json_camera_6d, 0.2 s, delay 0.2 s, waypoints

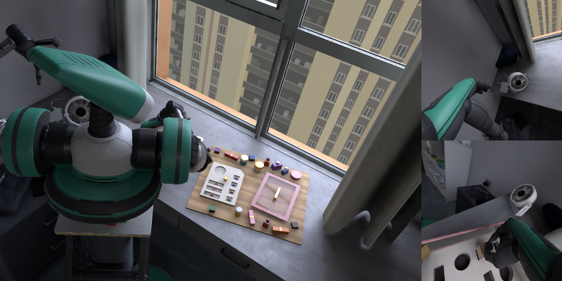R -293 7 1675, -15 84 52, -98 -21 5, 7, tips 15 30 124, 16 60 125, 7 44 65, -10 42 57, -21 41 52. L -623 -249 1318, -12 73 67, 21 68 -70, 96, tips 15 12 123, 21 -106 124, 4 -106 125, -13 -107 122, -28 -104 102. Base. Camera 2046, 13 -73 -67
{"right": {"position": [-0.293, 0.007, 1.675], "rotation": [-0.153, 0.497, -0.854, -0.976, -0.211, 0.052], "gripper": 0.007, "thumb": [0.015, 0.030, 0.124], "index": [0.016, 0.060, 0.125], "middle": [0.007, 0.044, 0.065], "ring": [-0.010, 0.042, 0.057], "little": [-0.021, 0.041, 0.052]}, "left": {"position": [-0.623, -0.249, 1.318], "rotation": [0.970, -0.055, 0.237, 0.211, 0.679, -0.703], "gripper": 0.096, "thumb": [0.015, 0.012, 0.123], "index": [0.021, -0.106, 0.124], "middle": [0.004, -0.106, 0.125], "ring": [-0.013, -0.107, 0.122], "little": [-0.028, -0.104, 0.102]}, "base": [0.000, 0.000, 0.000]}

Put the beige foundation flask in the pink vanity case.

{"right": {"position": [-0.294, 0.010, 1.679], "rotation": [-0.153, 0.491, -0.857, -0.976, -0.211, 0.053], "gripper": 0.000, "thumb": [0.016, 0.038, 0.122], "index": [0.017, 0.053, 0.123], "middle": [0.007, 0.044, 0.065], "ring": [-0.010, 0.040, 0.058], "little": [-0.021, 0.040, 0.053]}, "left": {"position": [-0.623, -0.249, 1.318], "rotation": [0.971, -0.054, 0.234, 0.207, 0.680, -0.703], "gripper": 0.096, "thumb": [0.015, 0.012, 0.123], "index": [0.021, -0.106, 0.124], "middle": [0.004, -0.106, 0.125], "ring": [-0.013, -0.107, 0.122], "little": [-0.028, -0.104, 0.102]}, "base": [0.000, 0.000, 0.000]}
